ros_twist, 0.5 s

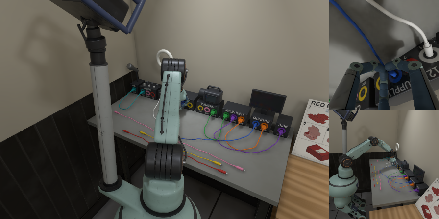R 614 274 35, 29 -1 -96, 90 34 27, 0, tips 0 -5 131, 10 4 131, -7 2 131. Base. Camera -437 -279 786, 70 46 -54, 52 -85 -4

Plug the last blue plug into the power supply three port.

twist: {linear: {x: -0.010, y: 0.000, z: 0.001}, angular: {x: 0.00, y: 0.00, z: 0.00}}
gripper: {position: 0.028}
thumb: {thumb_x: 0.000, thumb_y: 0.000, thumb_z: 0.000}
index: {index_x: -0.002, index_y: 0.000, index_z: 0.001}
middle: {middle_x: 0.002, middle_y: -0.002, middle_z: 0.000}
cmd_vel: {linear: {x: 0.001, y: 0.000}, angular: {z: -0.001}}
